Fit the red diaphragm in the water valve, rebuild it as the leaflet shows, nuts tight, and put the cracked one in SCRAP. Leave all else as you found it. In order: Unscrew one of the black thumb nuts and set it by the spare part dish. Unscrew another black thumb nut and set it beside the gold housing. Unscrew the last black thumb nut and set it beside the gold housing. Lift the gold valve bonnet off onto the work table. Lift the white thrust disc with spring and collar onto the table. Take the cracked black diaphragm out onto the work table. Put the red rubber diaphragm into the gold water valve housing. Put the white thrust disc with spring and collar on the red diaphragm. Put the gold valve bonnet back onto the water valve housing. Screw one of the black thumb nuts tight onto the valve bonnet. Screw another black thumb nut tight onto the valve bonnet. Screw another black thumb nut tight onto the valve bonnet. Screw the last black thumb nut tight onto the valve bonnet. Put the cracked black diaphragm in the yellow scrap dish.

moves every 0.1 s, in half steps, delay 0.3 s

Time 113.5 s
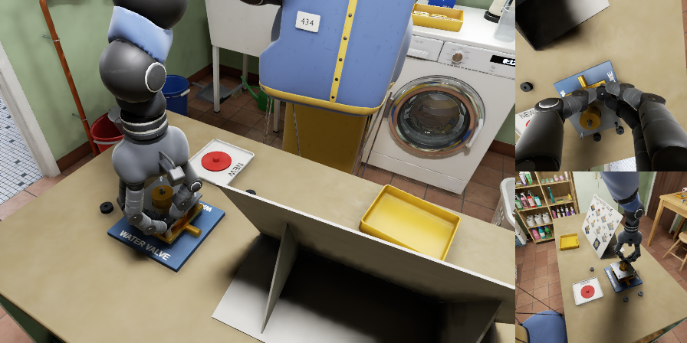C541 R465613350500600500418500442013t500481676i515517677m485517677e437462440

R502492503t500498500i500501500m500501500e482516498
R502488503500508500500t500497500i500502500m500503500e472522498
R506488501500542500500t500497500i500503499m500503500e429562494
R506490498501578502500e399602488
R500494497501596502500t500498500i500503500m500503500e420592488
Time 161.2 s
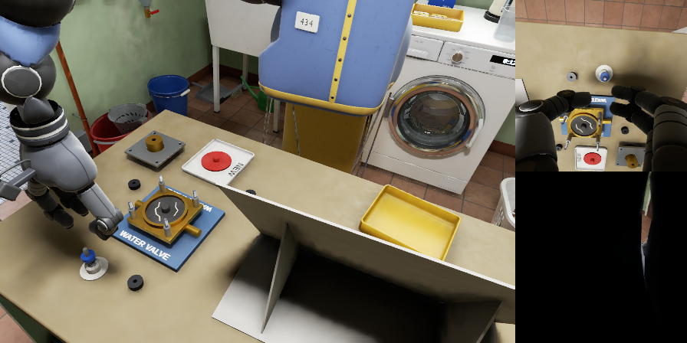C541 R437608342500600499412500548029t500474658i515525660m485525660e403496443

R573498566
R560500553
R539510534
R523520518
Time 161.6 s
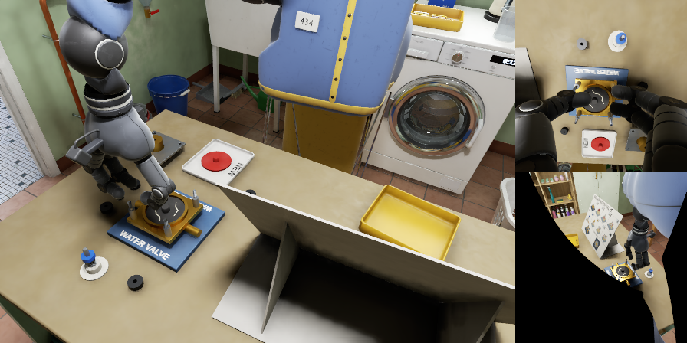C541 R454607357500600499412500548029t500474658i515525660m485525660e401494448

R510516507
R504506502
hold
R504498502
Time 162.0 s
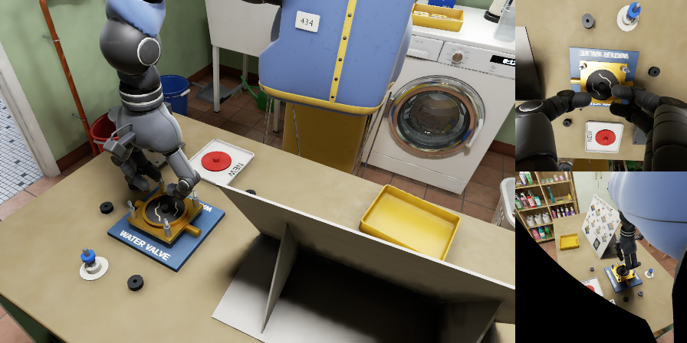C541 R461611364500600500412500548029t500474658i515525660m485525660e400495449

hold
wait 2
R503522500t500503500i500499500m500499500e501510492
R504544502t500505499i500497499m500497499
R506556501t500502500i500499500m500499500
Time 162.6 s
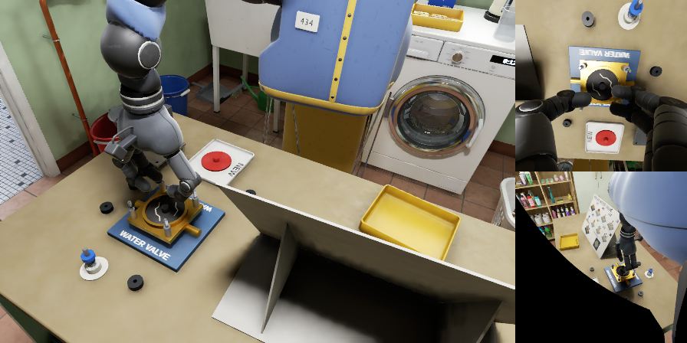C541 R461611364500600500412500548029t500474658i515525660m485525660e399495449

R503556500t500503499i500498499m500498499
R503536500t500504498i500497498m500497498
R502514503t500499500i500499500m500499500
Rt500497501m500500501
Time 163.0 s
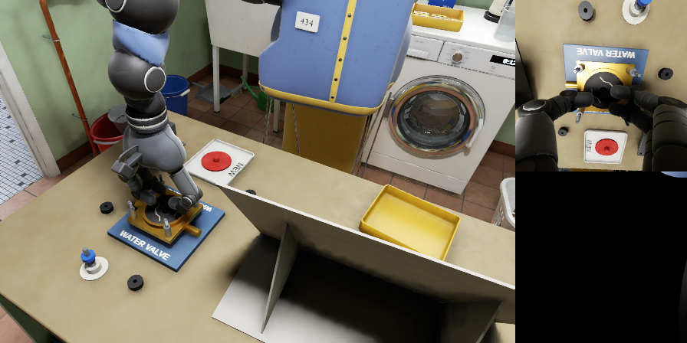C541 R462621364500600500412500548024t500477658i515523660m485523660e399499446

hold
R503498500
hold
hold
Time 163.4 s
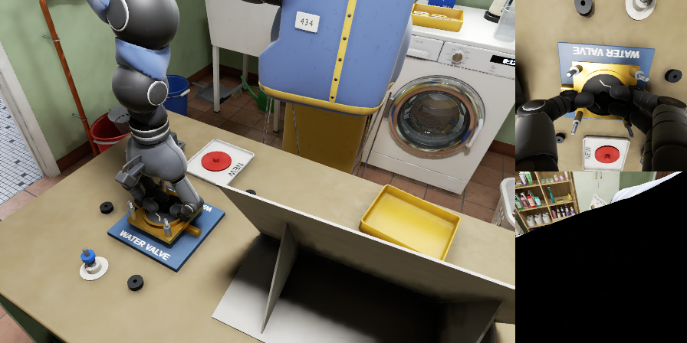C541 R461625364500600500412500548023t500477658i515522660m485522660e398502445

Rt500499501
Rt500505501i500495500m500495500
hold
Rm500495500
Rt500503500i500495500m500495500
Rt500503500i500495500m500495500
Rt500503500m500495500
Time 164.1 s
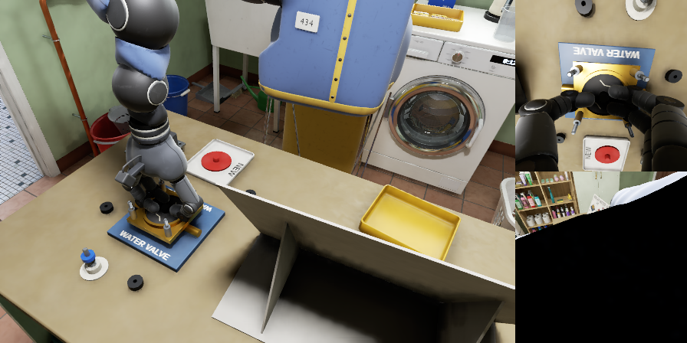C541 R462625364501600500412501548017t500480659i515519660m485519660e398502445

Rt500504500i500495500m500495500
Rt500504500i500501500m500495500
Rt500504500m500495500
R503498500t500500499i500499499m500500499
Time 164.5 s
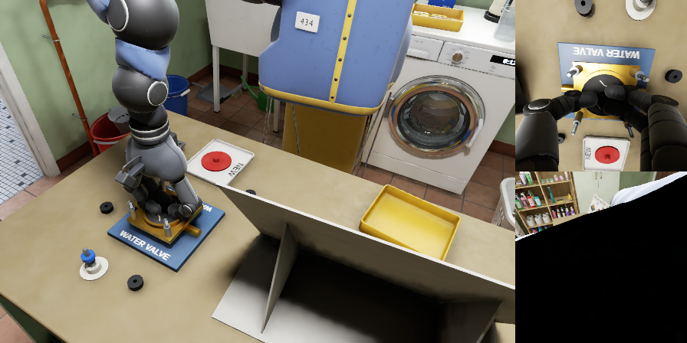C541 R461625364500600500412500548008t500484659i515514660m485514660e398502445

Rt500501498i500495498m500499498
hold
Rt500502498
Rm500499500
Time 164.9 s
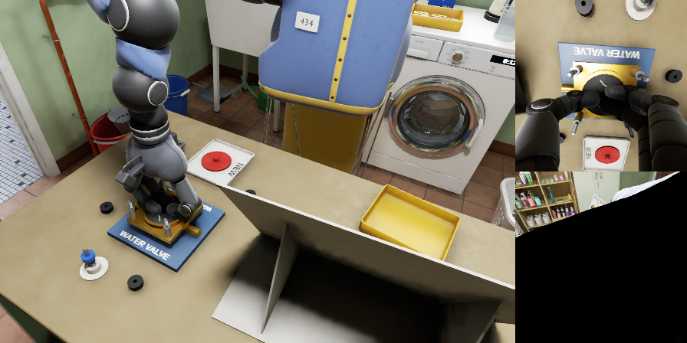C541 R462625364500600500412500548004t500486659i515515660m485510660e399502445

Ri500497499
Rt500502499
Rm500499499
hold
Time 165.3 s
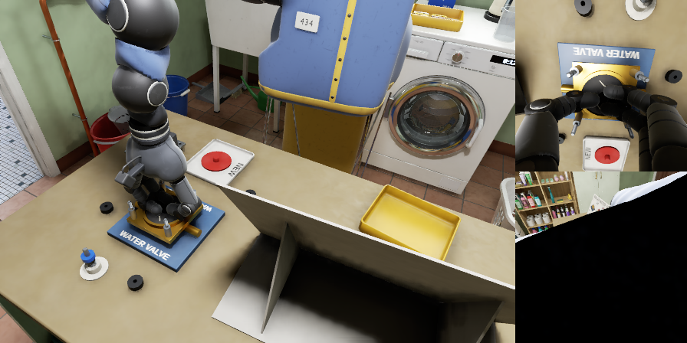C541 R461625364500600500412500548003t500486658i515513660m485510659e398502445

hold
Rm500499500
Ri500497499
hold
Rt500503499
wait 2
R503492500m500498499
R503484500i500496499
R501472502
R501462502
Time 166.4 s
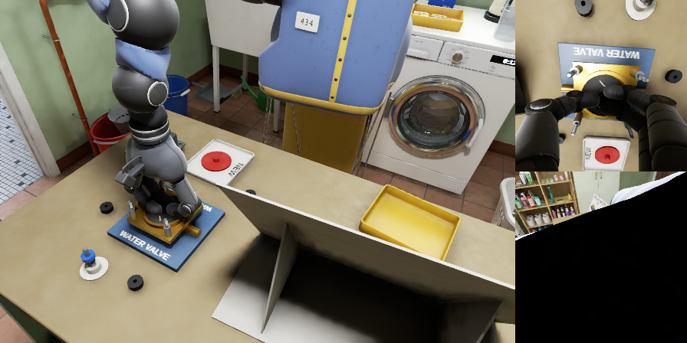C541 R461625364500600500412500548002t500486658i515513660m485509659e398502445

R504452502
R506446501e507474510
R508444504e510470510
R516450508e509474509
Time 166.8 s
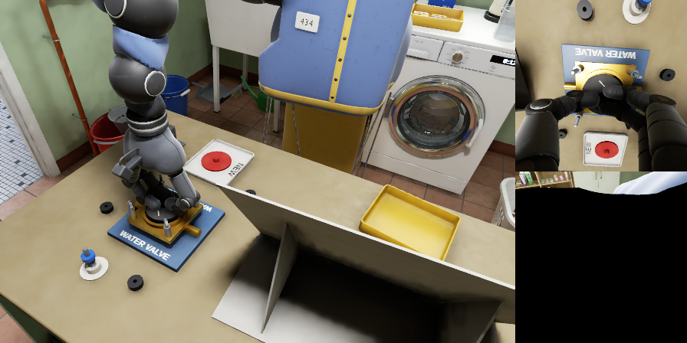C541 R461620364500600500412500548002t500486658i515512660m485509659e399500446

R536468523
R557486538
R576496552
R590496559
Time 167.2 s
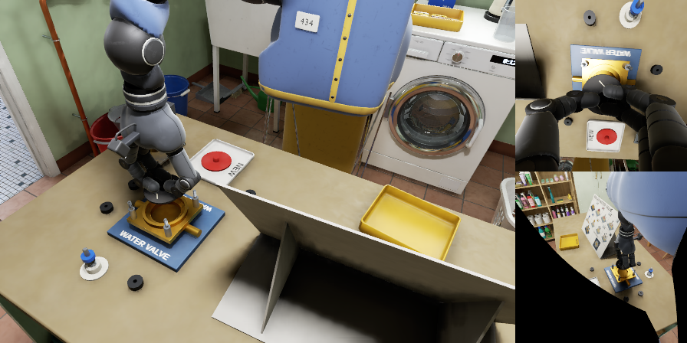C541 R463609365500600500412500548002t500486658i515512660m485509659e400493449

R597498564e522492479
R599498564t500504498m500498499e529488475
R598498563i500496498m500497499e530490474
R598498566e532492470
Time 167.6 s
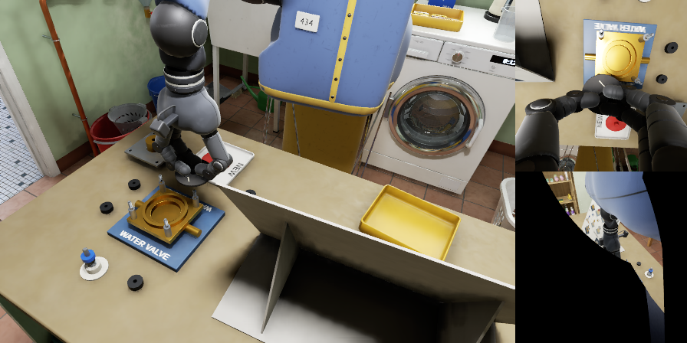C541 R478607374500600499412500548002t500486658i515512660m485509659e403491447

R597500564t500504498e537494466
R590508559i500495498e541498461
R573530548
R554554535
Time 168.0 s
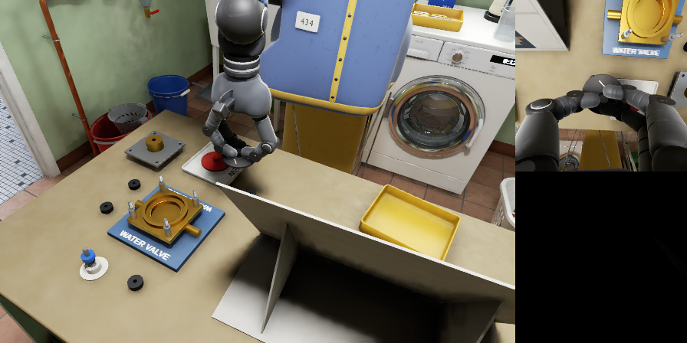C541 R499607388500600499412500548001t500487658i515512660m485508659e411488441

R528580519
R511596509e504568453
R504586502e501562463
R503566500e499550474
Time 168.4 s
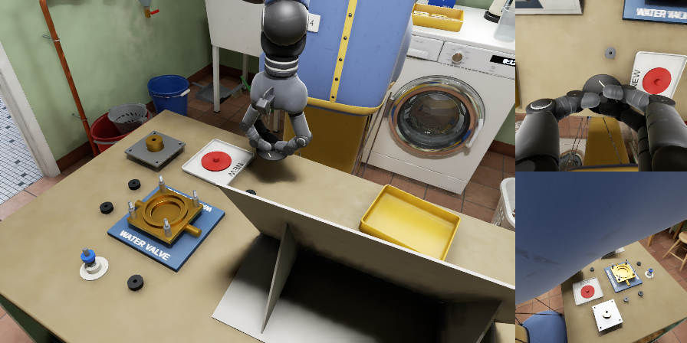C541 R515614398500600500412500548000t500487658i515512660m485508659e419489431

R502538503
R502516503
Ri500496498
Rt500503499m500499500
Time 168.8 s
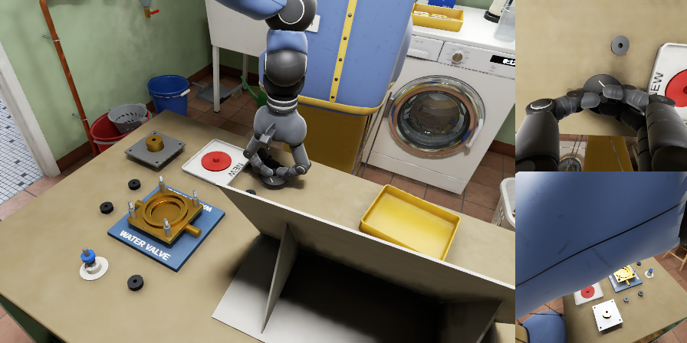C541 R516633399500600501413500548000t500487658i515512660m485508659e421502422

hold
hold
Rt500502499i500498499m500501500
Rt500496499i500504499m500507500
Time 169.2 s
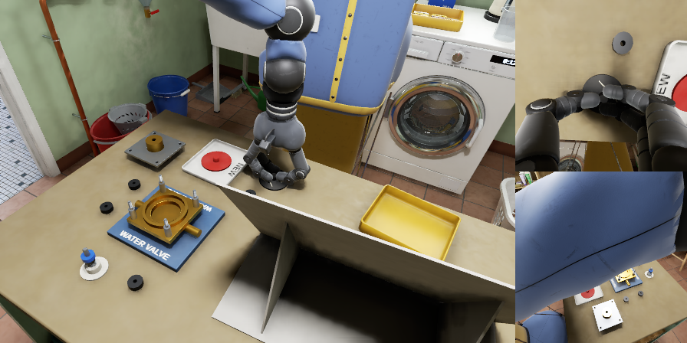C541 R516635399500600500412500548000t500487658i515512660m485508659e420503421

Rt500489502i500510500m500514501
Rt500488500i500512500m500515501
Ri500510500m500512500
Rt500495500i500505500m500506500
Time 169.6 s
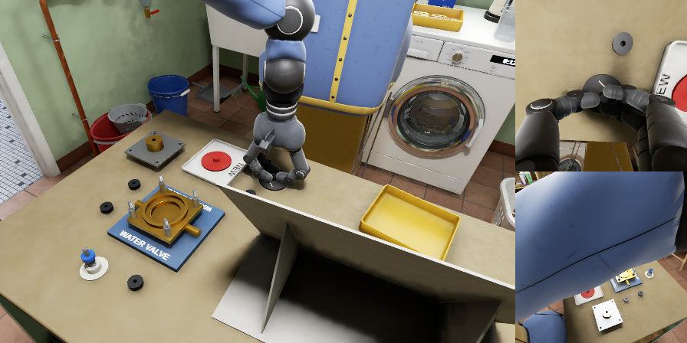C541 R516635399500600500412500548003t500486658i515513660m485509659e420503421

Rt500498500m500502500
hold
hold
Rt500501500
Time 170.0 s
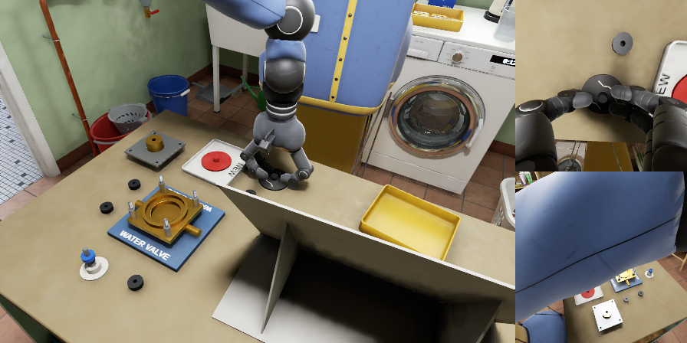C541 R516635399500600500412500548028t500474659i515524660m485524660e420503422

R501494502
R501488502
R504474502
R504458502
R503448500500494500500
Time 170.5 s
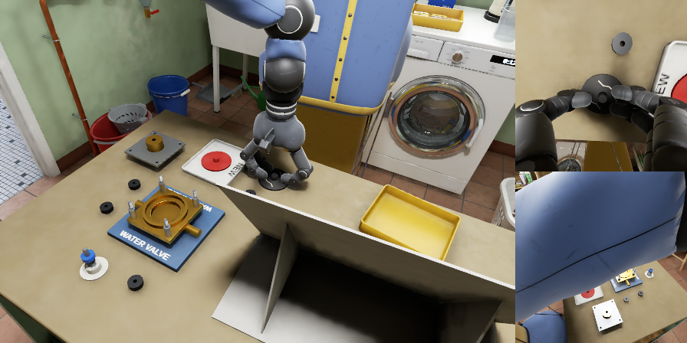C541 R516634399500600500412500548028t500474659i515524660m485525660e420503422

R503444500501484502500
R498432501500470500500e494452536
R489418505500458500500
R469422515500450500500
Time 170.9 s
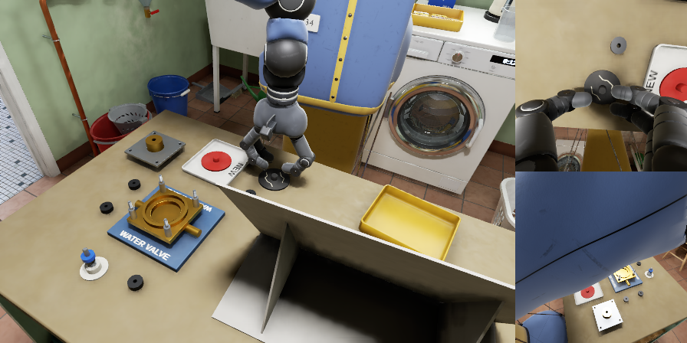C541 R516626399500600500411500545028t500474659i515524660m485525660e420498425

R442442526501446502500
R417470534503446500500e428490585
R401488540503446500500e418504595
R402496542500450500500e418516595
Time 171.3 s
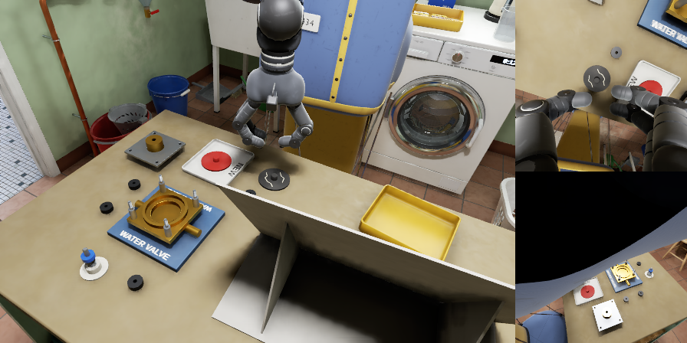C541 R511610401500600499401500514028t500474659i515524660m485525660e416487435

R412502538500454500500e429520587
R435516529501458502500e449526556
R461540518501462502500e469536519
R486556508501468502500
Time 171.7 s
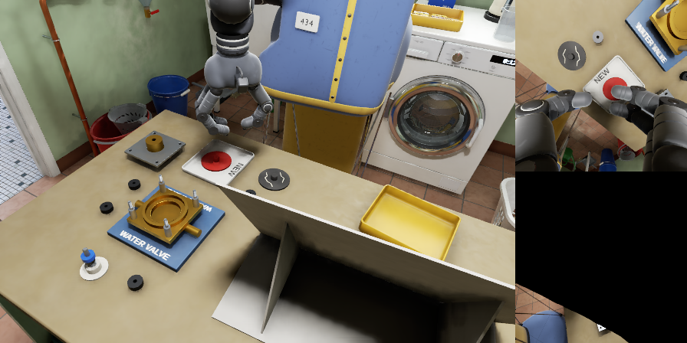C541 R490607410501600500403501475028t500474659i515524660m485525660e400487456

R497558502500478503500
R501542502500490503500
R502520503
hold
